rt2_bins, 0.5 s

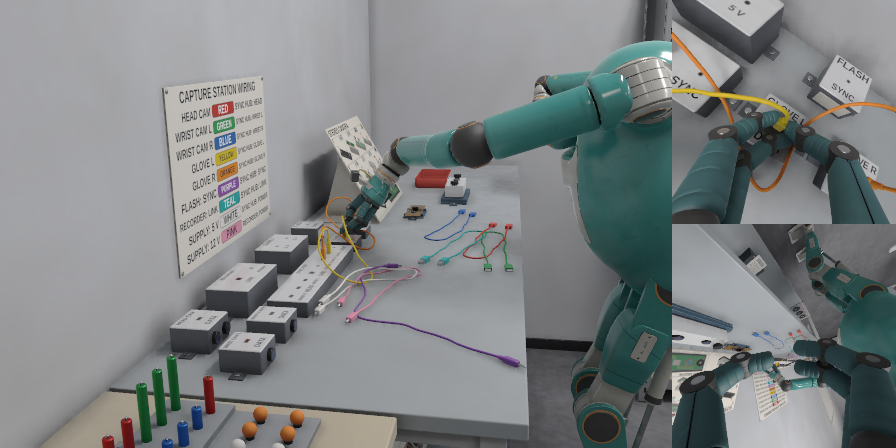R 219 -596 984, 15 73 -67, -88 40 24, 19, tips 0 -18 129, 12 17 131, -12 17 131. L 659 53 851, 60 19 -78, 51 -84 18, 0, tips 0 8 144, 12 -12 146, -12 5 141. Base. Camera 228 1692 1275, 26 -94 -24, -96 -26 -3

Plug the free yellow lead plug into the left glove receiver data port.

0 128 128 128 128 128 128 218 128 128 128 128 128 128 128 128 128 128 128 124 128 128 128 255 128 125 125 128 124 133 128 128 128 128 128 128
